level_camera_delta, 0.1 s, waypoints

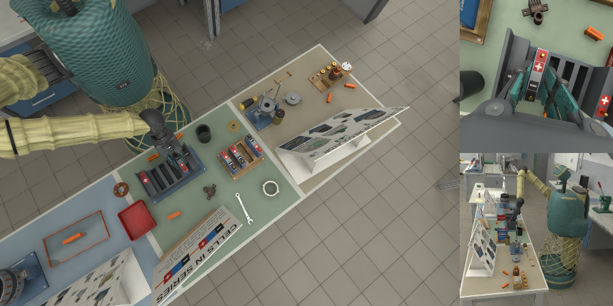R -205 861 242, 19 94 -29, -82 -1 -57, 28. Base. Camera 960, 1 95 30, 100 -1 0

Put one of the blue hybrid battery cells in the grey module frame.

R500480500502500501500
